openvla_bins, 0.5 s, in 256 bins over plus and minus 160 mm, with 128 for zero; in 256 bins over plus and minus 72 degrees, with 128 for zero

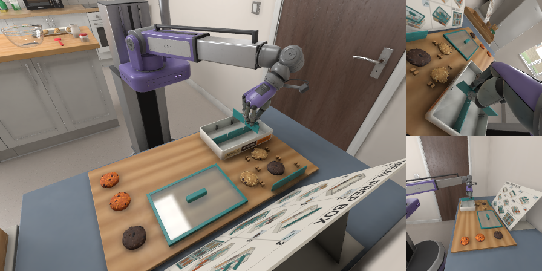R 168 -48 721, -12 74 67, -83 30 -48, 0, tips 15 40 121, 23 54 121, 6 53 122, -8 28 65, -17 31 57. Base. Camera 511, 0 -78 -63

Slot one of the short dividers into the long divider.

129 133 131 128 128 128 0 128 128 128 128 128 128 128 128 128 128 128 128 128 128 128 128 128 128
